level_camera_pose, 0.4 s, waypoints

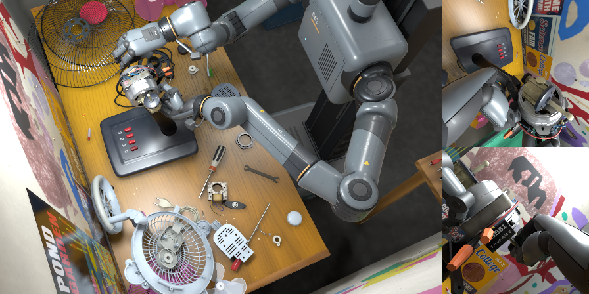R -220 993 640, -63 77 -11, -65 -61 -45, 0, tips 15 44 121, 24 49 124, 6 49 121, -14 43 56. L -133 1010 574, -76 -14 64, 25 -96 8, 0, tips 16 -37 107, 25 -54 109, 6 -44 70, -13 -40 62. Base. Camera 1384, 3 93 38, 100 -4 0
R445748410437577489435439455000t500500500i500500500m500500500r500500500 L467753393424486564525404508000t500500500i500500500m500500500r500500500 B500500500

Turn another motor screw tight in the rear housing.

R445748410437577489435439454000t506527485i499482491m500492495r500499500 L466753393431474568552418522000t503488494i499512491m500500495r500499496
